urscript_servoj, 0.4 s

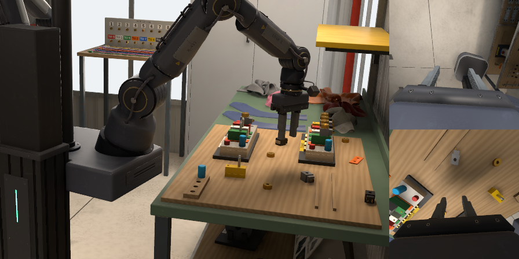R joints 80 17 38 96 -29 59 84, 307 -544 125, 0 0 -100, -90 43 0, 38. L joints 26 2 7 115 -23 58 3, 336 359 168, 0 1 -100, 18 -98 -1, 70. Torso joints 540. Base. Camera -1214 -973 562, 87 42 -27, 44 -90 4
servoj([1.3899, 0.3011, 0.6614, 1.6771, -0.5098, 1.0239, 1.4678]) # right
rq_move(167) # right
servoj([0.4571, 0.0414, 0.1289, 2.0049, -0.4080, 1.0149, 0.0553]) # left
rq_move(93) # left
set_torso([0.540])
set_base([0.000, 0.000, 0.0000])

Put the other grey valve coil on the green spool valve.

servoj([1.4835, 0.4283, 0.5679, 1.5322, -0.4955, 0.9940, 1.5119]) # right
set_base([0.000, 0.000, -0.0004])
